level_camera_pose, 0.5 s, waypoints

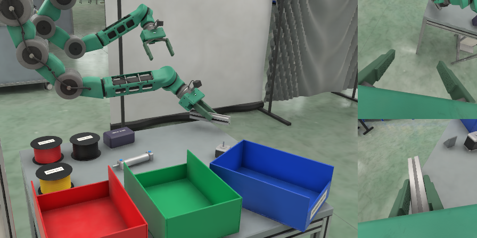R 149 559 1405, 76 53 -38, -44 0 -90, 29. L -73 418 1850, 40 72 -57, -86 8 -51, 104. Base. Camera 612, 1 37 93, 100 -2 0
R537640601576553462456500410029 L482605712540572443414508449104 B500500500

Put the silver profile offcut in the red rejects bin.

R537633601576553462456500410000
